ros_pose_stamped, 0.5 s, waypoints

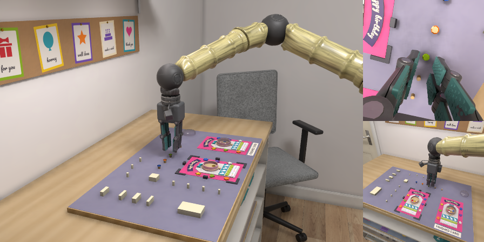R 802 -17 60, -1 0 -100, 100 -2 -1, 24. Camera 395 978 498, 33 -89 -31, -94 -35 -1
pose: {position: {x: 0.8018, y: -0.0169, z: 0.0597}, orientation: {x: -0.713, y: -0.702, z: 0.002, w: 0.002}}
gripper: {position: 0.0240}

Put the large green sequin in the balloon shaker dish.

pose: {position: {x: 0.8021, y: -0.0180, z: 0.0417}, orientation: {x: -0.713, y: -0.701, z: 0.003, w: 0.002}}
